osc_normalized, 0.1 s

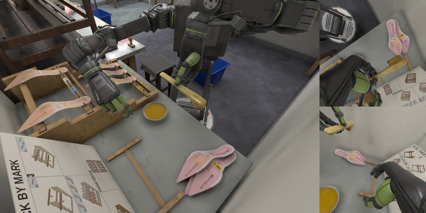R 599 -224 980, -9 33 -94, 74 65 16, 62, tips 15 8 124, 24 85 125, 6 85 125, -10 40 66, -22 39 60. L 552 -49 1079, 76 -41 -50, 42 -28 86, 4, tips 14 -41 122, 22 -58 126, 4 -61 125, -13 -59 122, -28 -65 110. Base. Camera 924 -16 1387, -65 -16 -75, -23 97 -1

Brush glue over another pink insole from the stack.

[-0.008, 0.137, -0.033, -0.040, -0.075, -0.016, -0.29, 0.000, 0.000, 0.000, 0.000, 0.000, 0.000, 0.000, 0.000, 0.000, 0.000, 0.000, 0.000, 0.000, 0.000, 0.000, 0.070, 0.035, 0.053, 0.012, -0.023, 0.098, 1.00, 0.000, 0.000, 0.000, 0.000, 0.000, 0.000, 0.000, 0.000, 0.000, 0.000, 0.000, 0.000, 0.000, 0.000, 0.000, 0.000, 0.000, 0.000]
